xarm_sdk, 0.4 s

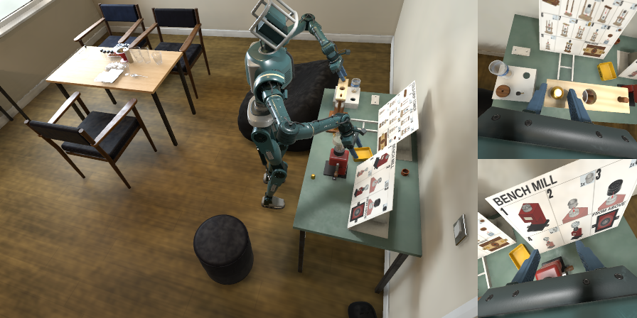R 481 -413 1018, 46 -19 -87, -37 -93 0, 70. L 469 152 1059, 51 -16 -84, -30 -96 0, 40. Base. Camera 149 -1460 2224, -17 63 -76, 99 11 -13
right.set_servo_cartesian([481.4, -412.8, 1018.1, 179.9, -30.0, -21.5])
right.set_gripper_position(537)
left.set_servo_cartesian([469.2, 152.1, 1059.4, 179.8, -32.6, -17.1])
left.set_gripper_position(313)
base.move(0.0, 0.0, 0.0)

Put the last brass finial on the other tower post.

right.set_servo_cartesian([435.3, -453.0, 989.4, 179.5, -29.7, -20.9])
right.set_gripper_position(377)
left.set_servo_cartesian([461.6, 185.1, 1095.4, 179.8, -32.0, -10.8])
left.set_gripper_position(351)
